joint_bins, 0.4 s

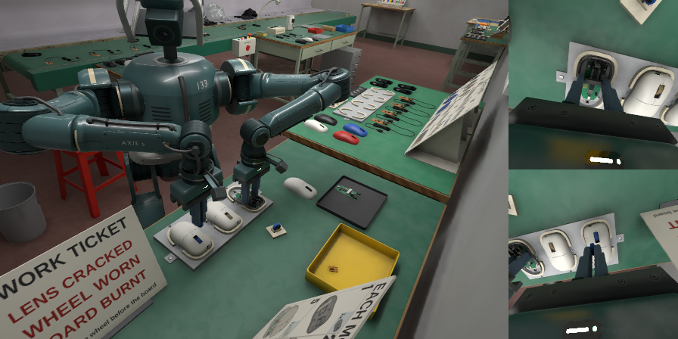R joints 107 25 -100 98 105 -86 47, 443 -66 105, -1 -1 -100, 41 -91 1, 6. L joints 108 39 -111 126 -84 75 -72, 346 122 35, 0 0 -100, 41 -91 0, 33. Torso joints 256. Base. Camera 931 -213 601, -71 41 -57, 46 88 7

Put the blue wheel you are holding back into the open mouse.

128 128 128 128 128 128 128 14 136 131 135 128 139 135 125 76 128 128 128 128
